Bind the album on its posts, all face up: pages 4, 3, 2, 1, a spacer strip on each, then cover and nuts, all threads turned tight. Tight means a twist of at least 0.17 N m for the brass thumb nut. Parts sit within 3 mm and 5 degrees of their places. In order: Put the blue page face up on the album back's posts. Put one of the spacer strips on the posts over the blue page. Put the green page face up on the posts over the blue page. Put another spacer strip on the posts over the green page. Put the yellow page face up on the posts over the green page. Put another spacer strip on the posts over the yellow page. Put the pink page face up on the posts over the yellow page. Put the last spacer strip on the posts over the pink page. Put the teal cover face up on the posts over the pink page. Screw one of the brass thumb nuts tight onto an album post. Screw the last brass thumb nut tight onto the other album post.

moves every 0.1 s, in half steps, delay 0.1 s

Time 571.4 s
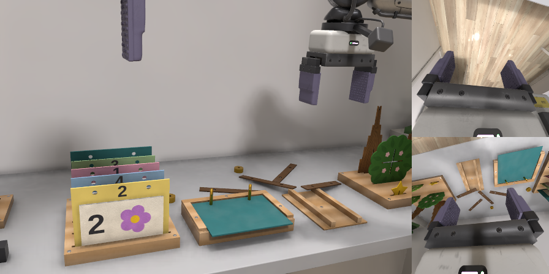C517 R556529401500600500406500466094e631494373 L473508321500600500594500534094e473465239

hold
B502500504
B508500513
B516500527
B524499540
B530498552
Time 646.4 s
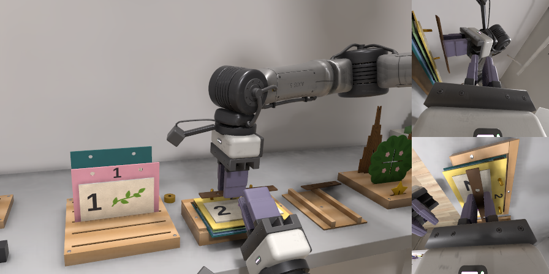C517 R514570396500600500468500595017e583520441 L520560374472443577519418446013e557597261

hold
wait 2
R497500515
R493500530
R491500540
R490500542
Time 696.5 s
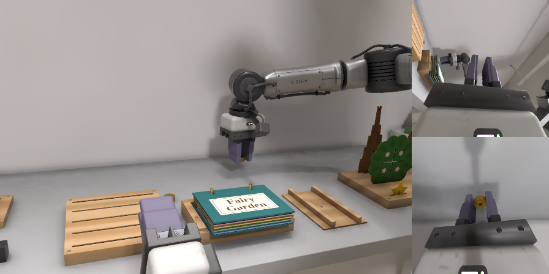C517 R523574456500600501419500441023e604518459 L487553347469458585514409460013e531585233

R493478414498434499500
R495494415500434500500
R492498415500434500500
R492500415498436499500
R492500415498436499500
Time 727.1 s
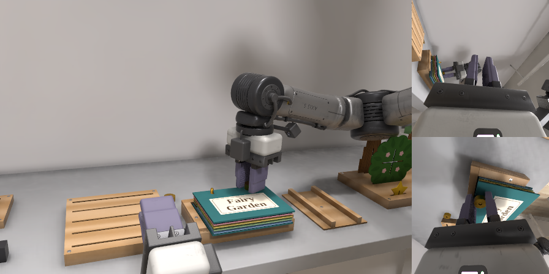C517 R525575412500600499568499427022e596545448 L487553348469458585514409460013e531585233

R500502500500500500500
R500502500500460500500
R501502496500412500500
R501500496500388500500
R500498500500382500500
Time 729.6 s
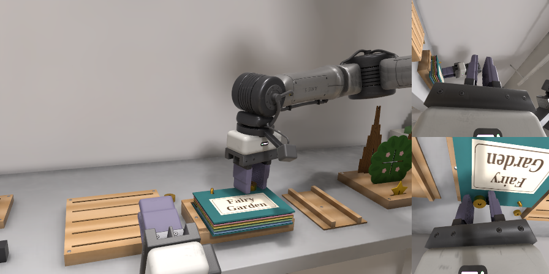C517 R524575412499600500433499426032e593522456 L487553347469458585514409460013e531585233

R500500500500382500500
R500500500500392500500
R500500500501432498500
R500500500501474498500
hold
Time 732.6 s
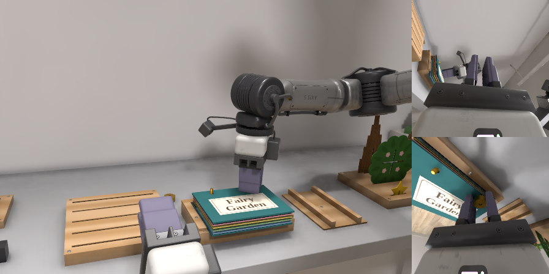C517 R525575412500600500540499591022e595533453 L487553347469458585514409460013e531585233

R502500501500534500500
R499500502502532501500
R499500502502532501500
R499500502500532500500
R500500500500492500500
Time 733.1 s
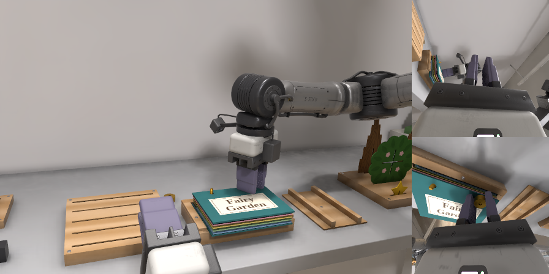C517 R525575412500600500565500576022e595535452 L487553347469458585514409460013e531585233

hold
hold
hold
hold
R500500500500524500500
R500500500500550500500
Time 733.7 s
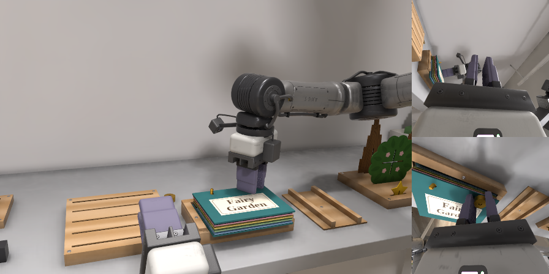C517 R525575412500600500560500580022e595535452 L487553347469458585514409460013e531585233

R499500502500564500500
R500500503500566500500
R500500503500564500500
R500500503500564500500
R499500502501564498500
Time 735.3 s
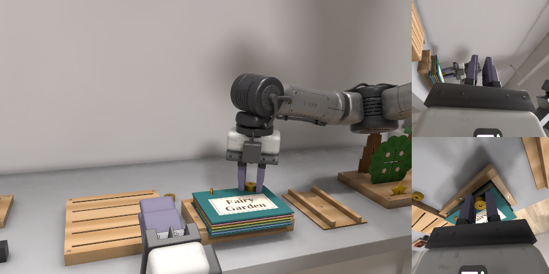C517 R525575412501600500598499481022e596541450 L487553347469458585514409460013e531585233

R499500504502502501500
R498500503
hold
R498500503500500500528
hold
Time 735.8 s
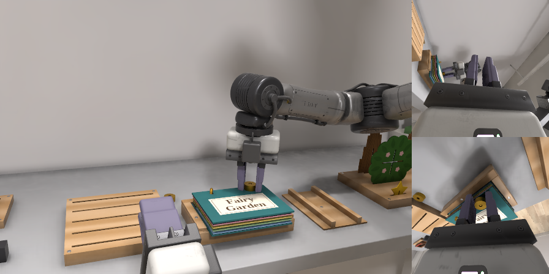C517 R525575413501600500598499480022e596541450 L487553347469458585514409460013e531585233

hold
hold
hold
hold
hold
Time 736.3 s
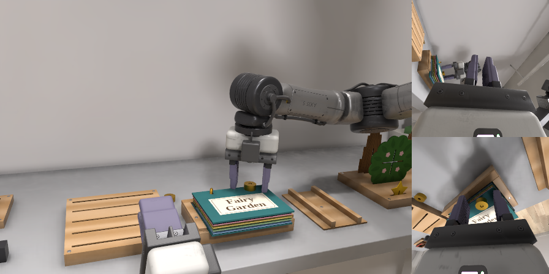C517 R524575413501600500598499480050e596541450 L487553347469458585514409460013e531585233

hold
R500488500
R500466500e495474511
R500452500e491456516
R500450503e491452516
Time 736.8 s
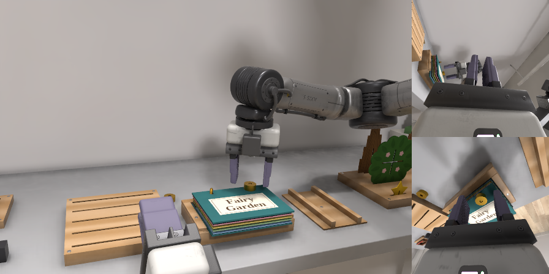C517 R524569413501600500598499480050e595536452 L487553347469458585514409460013e531585233

R500464500
R501484498
hold
hold
hold
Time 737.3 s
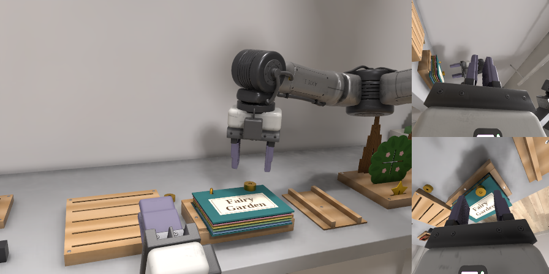C517 R524564413501600500598499480050e594532453 L487553347469458585514409460013e531585233

Re498486503
Re499462512
Re498444516
Re497436515
Re496436512
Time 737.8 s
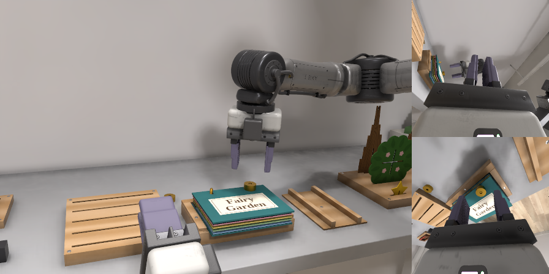C517 R524564413501600500598499480050e594522456 L487553347469458585514409460013e531585233

Re497438510
Re491436506
Re492436504 Le500500500
Re490436500
Re493446500
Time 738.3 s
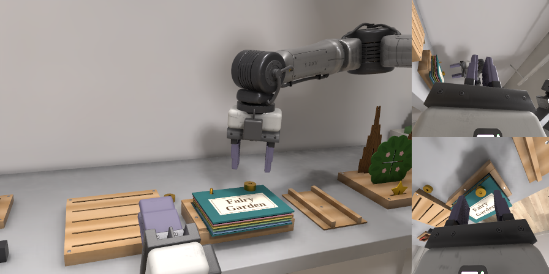C517 R524564413501600500598499480050e592505457 L487552347469458585514409460013e531585233

hold
hold
hold
hold
R489502502500488500500
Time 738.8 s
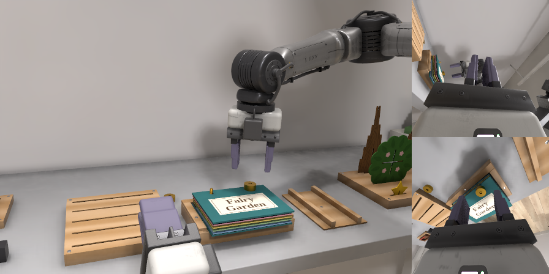C517 R524564413501600500598499480050e591502457 L487553347469458585514409460013e531584233

R480504503500472500500
R468508504500456500500
R461510506500444500500e471500489
R455510507500438500500e465500487
R454510509502436501500e467502484
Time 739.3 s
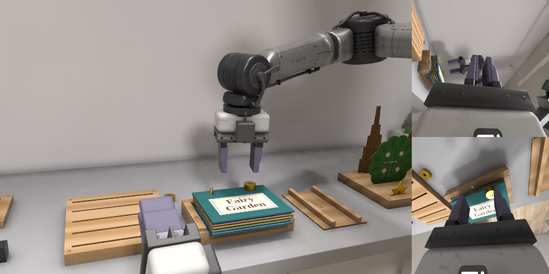C517 R516566415501600500598499521050e585503454 L487553347469458585514409460013e531585233

R453512508499434502500e469506485
R453512508499434502500e466504483
R453510508500434500500e468506482
R454510509502434501500 Le500500500
R454512506500434500500
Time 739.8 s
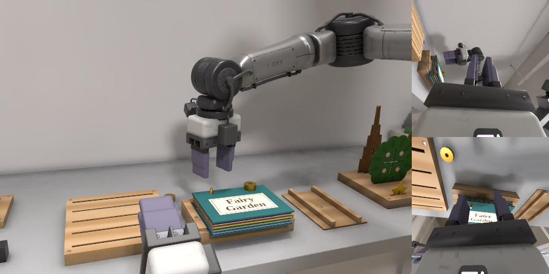C517 R503569417500600500568500573050e576505450 L487552347469458585514409460013e531584233

R455514507500434500500
R453508508499434502500
R453510508499434502500
R454510506502434501500
R455512507502434501500
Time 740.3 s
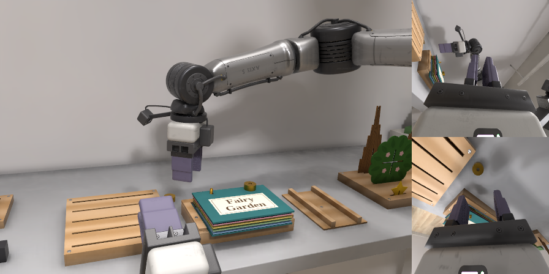C517 R491572419500600500514500599050e567508444 L487553347469458585514409460013e531585233

R455512507500436500500
R460510508500442500500
R469506505500454500500
R480504503500470500500
R489502502500484500500
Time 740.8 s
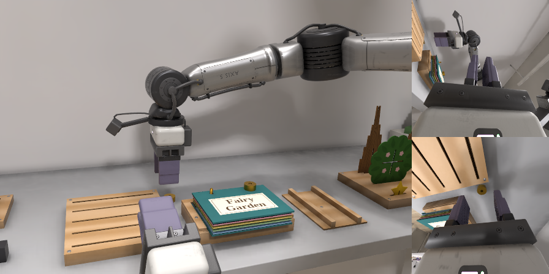C517 R482574421500600500469500595050e560511438 L487553347469458585514409460013e531585233

hold
hold
hold
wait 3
R510522503502500501490
R519542504
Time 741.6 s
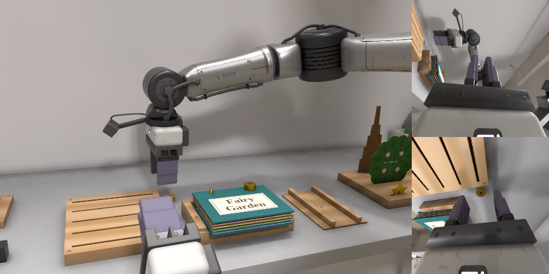C517 R482576421500600500466500594050e560511438 L487552347469458585514409460013e531585233

R519548504e514516508
R510540503
R503534502
R500530500
R500518500
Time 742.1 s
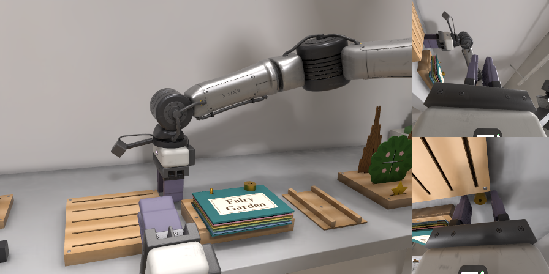C517 R485586422500600501466499594040e561516438 L487553347469458585514409460013e531585233

hold
R499500502499500502500
hold
hold
R501500498500500500475
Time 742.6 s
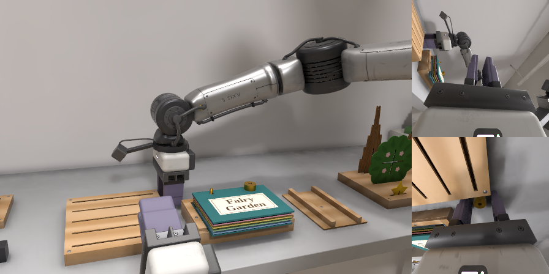C517 R485587422499600500466500594040e561517438 L487553347469458585514409460013e531585233

hold
hold
hold
hold
hold
hold
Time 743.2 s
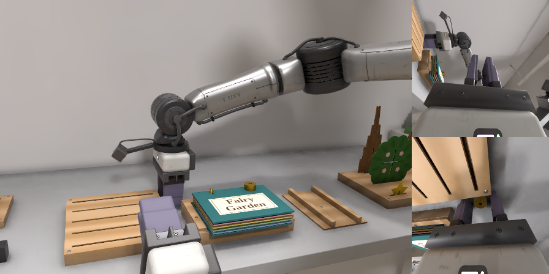C517 R485587422499600500466500594028e561517438 L487553347469458585514409460013e531585233

hold
R500496500
R500482500500496500500
R501466498500490500490
R503462495500476500500
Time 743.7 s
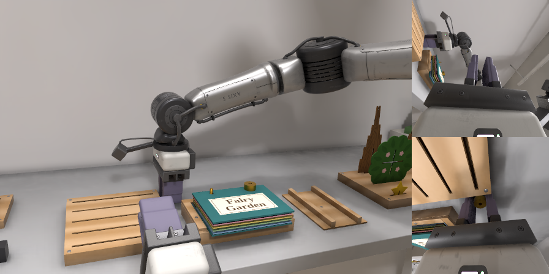C517 R485585421499600500464500593023e562515439 L487553347469458585514409460013e531585233

R507468493501462498500
R510468490501448498500
R511464488500440500500
R512462487500436500500
R511466488500436500500
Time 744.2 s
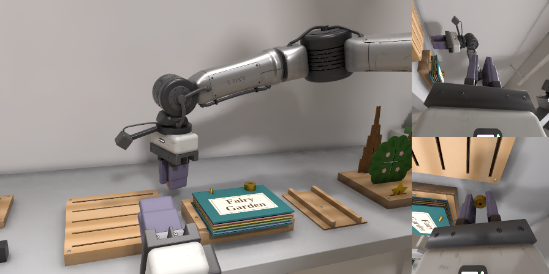C517 R487575419499600500429499570023e564509441 L487553347469458585514409460013e531585233

R512474487498438499500
R512480487498438499500
R511488488501438498500
R511496488500436500500
R512500487500436500500
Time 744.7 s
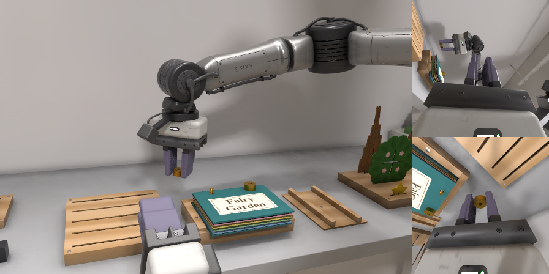C517 R490570416500600500402500519023e565507443 L487553347469458585514409460013e531585233

R512500487500438500500e505492503
R511500488500438500500 Le500500500
R509500487500436500500
R511502488501436498500
R511498488500438500500
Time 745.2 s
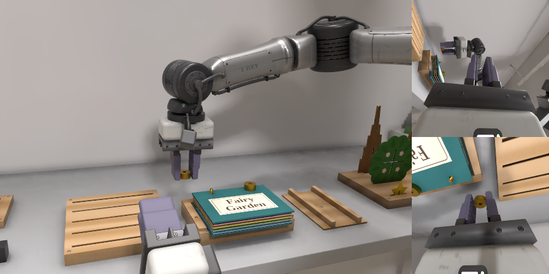C517 R493570412500600500408500462023e566506444 L487553347469458585514409460013e531585233

R511500488500438500500
R511500488500438500500
R512500487500436500500
R512500487500436500500
R511500488500436500500e503494502
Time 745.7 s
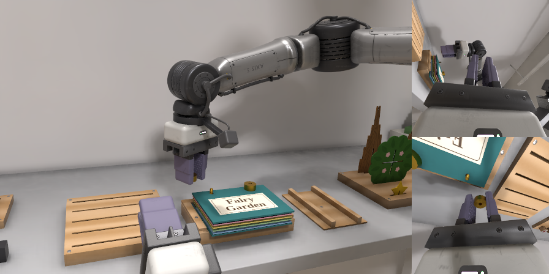C517 R496570409499600500444500417023e568506445 L487553347469458585514409460013e531585233

R511500488500438500500e502490501
R511500488500438500500 Le500502500
R512500487501438498500
R511500488501440498500
R508498489500444500500
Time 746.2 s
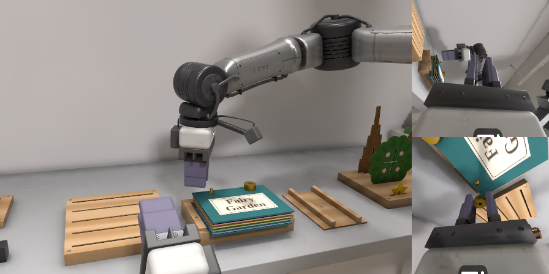C517 R499570405500600500499500400023e568505445 L487553347469458585514409460013e531585233

R506500492500458500500
R506500495500472500500
R504500498500486500500
R501500498
hold
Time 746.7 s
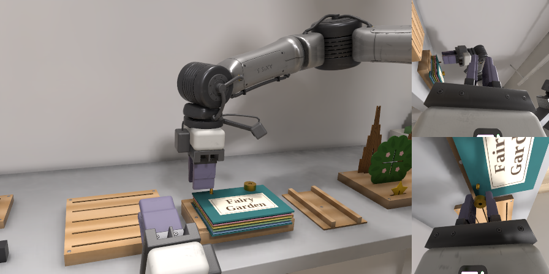C517 R500570404500600500527500404023e568505445 L487553347469458585514409460013e531585233

R500500500500500500500
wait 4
R502500501
R506500502
R509500504
R509500504500498500500
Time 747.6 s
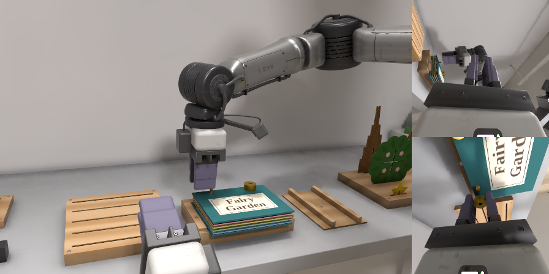C517 R502570404500600500527500404023e569505446 L487553347469458585514409460013e531585233

R509500504
R510502503
R512502504
R512502504
R509502504
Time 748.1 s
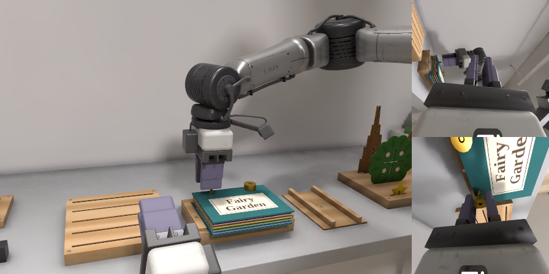C517 R504571405500600500528500404023e572505447 L487553347469458585514409460013e531585233

R506504502
R503506502
R502510501
R500510500
R500510500
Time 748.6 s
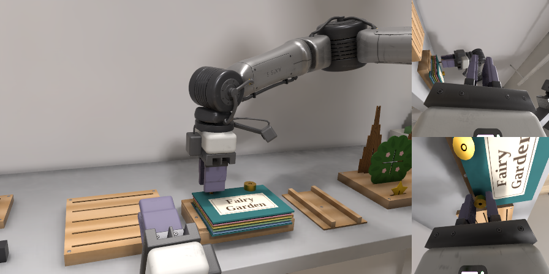C517 R505572405500600500528500404023e572506448 L487553347469458585514409460013e531585233

R500510500
hold
hold
hold
R500500500500546500500e500498500
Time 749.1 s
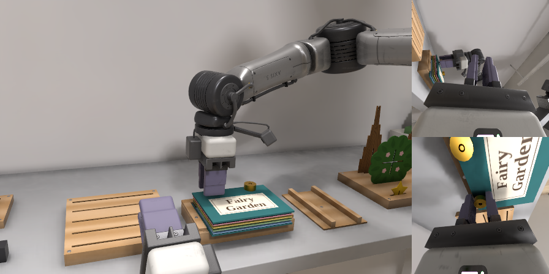C517 R505574405500600500528500404023e572507448 L487553347469458585514409460013e531585233

R500500500500592500500
R500500500500612500500
R500500500500612500500
R501500498500612500500e502500501
R500500497500614500500
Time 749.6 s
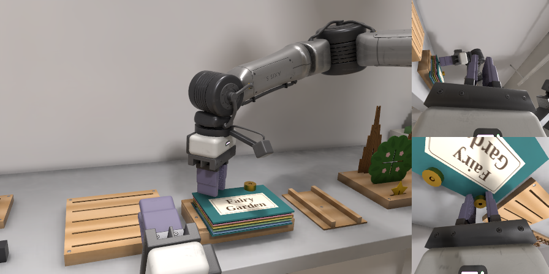C517 R505574405500600500439500421023e573508448 L487553347469458585514409460013e531585233

R498500499500614500500
R498500499500614500500
R500500500500612500500
R498500499500612500500e500502500
R498500499500614500500
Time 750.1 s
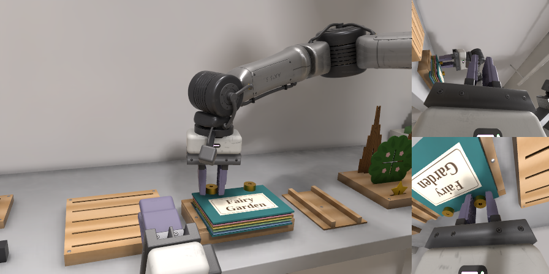C517 R505574405500600500401500513023e572509448 L487553347469458585514409460013e531585233

R498500499500614500500
R499500502500612500500
R499500502500612500500
R499500502500614500500e498500499
R499500502500614500500
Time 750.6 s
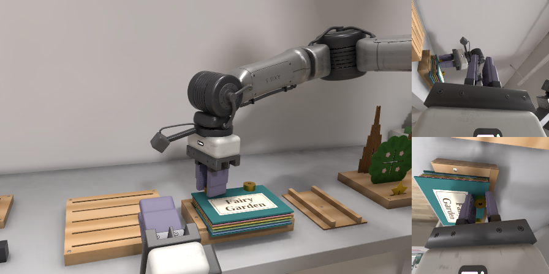C517 R505574405500600500461500592023e573511448 L487553347469458585514409460013e531585233

R499500502500614500500
R499500502500612500500
R499500502500612500500
R499500502500614500500
R499500502500614500500
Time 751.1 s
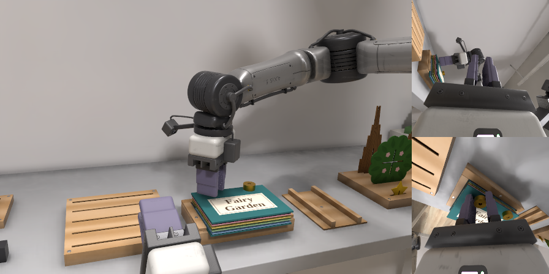C517 R505574405500600500559500581023e573513448 L487553347469458585514409460013e531585233

R499500502500614500500e500502500
R500500503500614500500
R500500503500614500500
R500500503500612500500
R500500503500608500500
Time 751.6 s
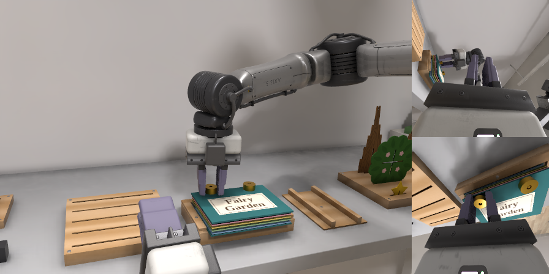C517 R505574405500600499599500490023e574515448 L487553347469458585514409460013e531585233

R502500504501582498500
R502500504501554498500
R502500504500540500500
R502500504500538500500
R502500501501536498500
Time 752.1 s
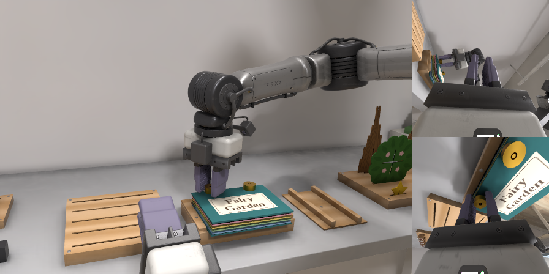C517 R505574405500600499580500440023e574517448 L487553347469458585514409460013e531585233

R502500501501534498500e507552493
R500500503500524500500e511566491
hold
hold
hold
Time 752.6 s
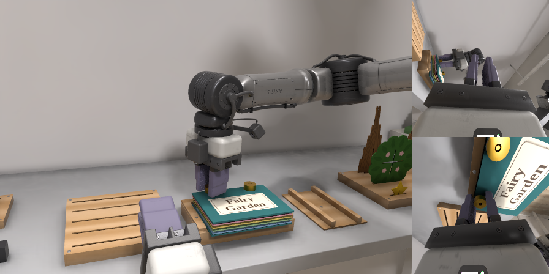C517 R505574405500600500568500427023e576526447 L487553347469458585514409460013e531585233

hold
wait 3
R498498499500502500510e504542488
R499500502500500500508e509578477
R500500503500460500500e506550485
R500500503500414500500
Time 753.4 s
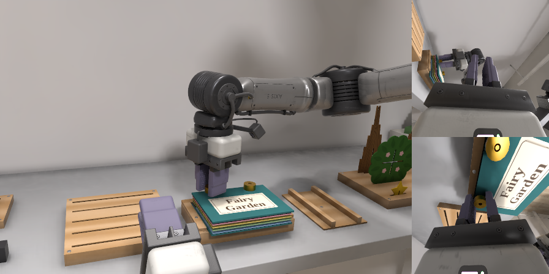C517 R505574405500600500570500429023e577536444 L487553347469458585514409460013e531585233

R500500503500388500500
R500500500500384500500
R500500497500384500500
R500500497500384500500
R500500500500384500500
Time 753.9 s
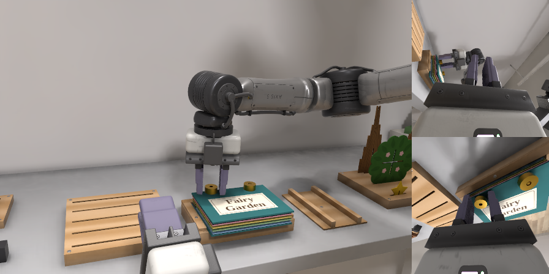C517 R505574405501600500598499522031e576531445 L487553347469458585514409460013e531585233

R499500502500384500500
R500500500500384500500
R498500499500384500500
R500500500500384500500
R500500500500384500500
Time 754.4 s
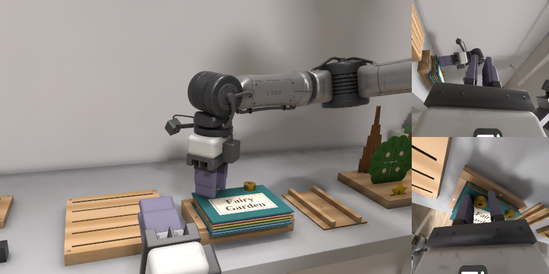C517 R505574406500600501529499596031e576526446 L487553347469458585514409460013e531585233

R501498498498384499500
R501500498498386499500
R500498500500384500500
R500500500500384500500
R500500500500384500500
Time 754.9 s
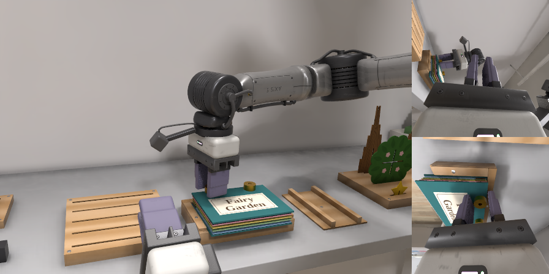C517 R505574405500600500430500572031e575522447 L487553347469458585514409460013e531585233

R500500500500384500500
R500500500500384500500
R500500500500384500500
R499500502500384500500
R499498502500384500500
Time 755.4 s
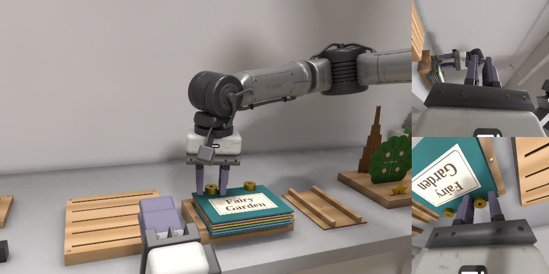C517 R505574405500600501403500474031e575519448 L487553347469458585514409460013e531585233

R500498500500384500500
R501500498500384500500e499484502
R500500500500384500500
R499500502500384500500
R500502500501384498500
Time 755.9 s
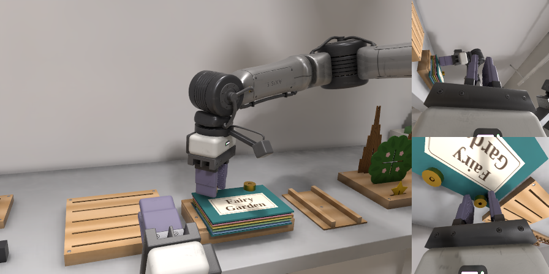C517 R505574406499600500476500403031e574516448 L487552347469458585514409460013e531584233

R501500498501392498500
R500498500500432500500
R500500500500474500500
R500500500
hold
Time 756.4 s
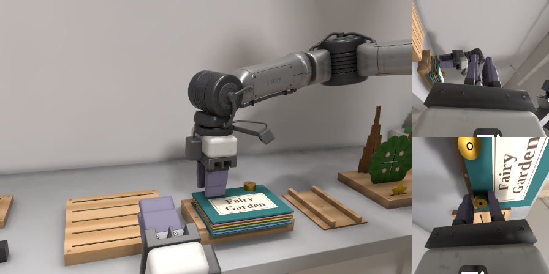C517 R505574405500600500538500407031e574514448 L487553347469458585514409460013e531584233

R500500500500502500483
R500500500500506500500
R500500500500516500500
R500500500500552500500
R500500500500590500500
